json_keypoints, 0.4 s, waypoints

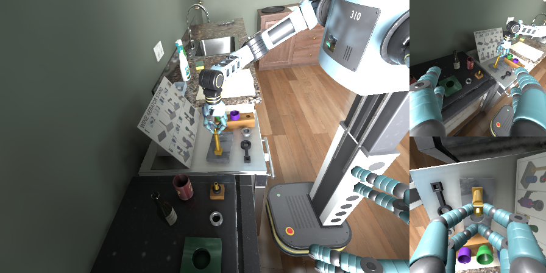R 502 -30 157, 2 2 -100, 98 -21 2, 7, tips 19 -11 130, 19 13 130, -19 5 128, -19 -5 128. L 321 466 400, 64 -68 -36, -69 -71 11, 112, tips 19 66 131, 19 -66 131, -19 -66 131, -19 66 131. Base. Camera 470 578 677, 11 -73 -67, -99 -1 -15
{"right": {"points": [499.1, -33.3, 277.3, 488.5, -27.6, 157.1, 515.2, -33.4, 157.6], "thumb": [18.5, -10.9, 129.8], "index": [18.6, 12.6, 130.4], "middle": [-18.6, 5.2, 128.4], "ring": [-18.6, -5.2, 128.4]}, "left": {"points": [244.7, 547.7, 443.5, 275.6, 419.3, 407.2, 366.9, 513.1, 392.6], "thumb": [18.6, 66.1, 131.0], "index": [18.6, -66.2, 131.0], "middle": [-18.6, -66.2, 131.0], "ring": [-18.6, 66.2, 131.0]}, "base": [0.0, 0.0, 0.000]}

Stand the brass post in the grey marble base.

{"right": {"points": [500.6, -32.1, 276.2, 486.9, -28.0, 156.1, 517.8, -34.7, 156.5], "thumb": [18.5, -14.3, 130.0], "index": [18.6, 16.1, 130.5], "middle": [-18.6, 8.5, 128.5], "ring": [-18.6, -8.5, 128.5]}, "left": {"points": [247.2, 547.8, 443.2, 278.1, 419.5, 406.8, 369.4, 513.2, 392.2]}, "base": [0.0, -0.1, 0.000]}
